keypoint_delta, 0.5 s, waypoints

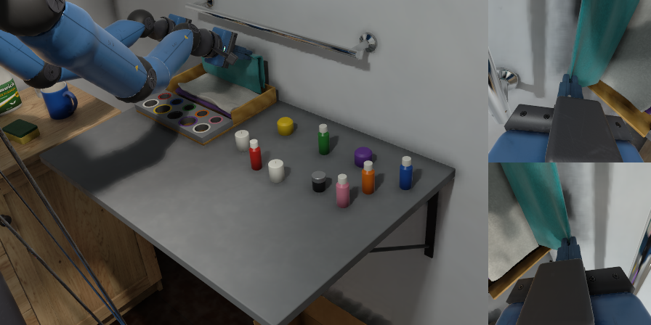R -79 692 1523, 61 53 58, 39 -85 37, 4. L -210 693 1660, 61 53 58, -39 85 -37, 4. Base. Camera 846, -7 57 82, 99 12 0

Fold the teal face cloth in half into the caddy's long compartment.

R490498491486523485486534485 L491497491484522486484533486 B500500500
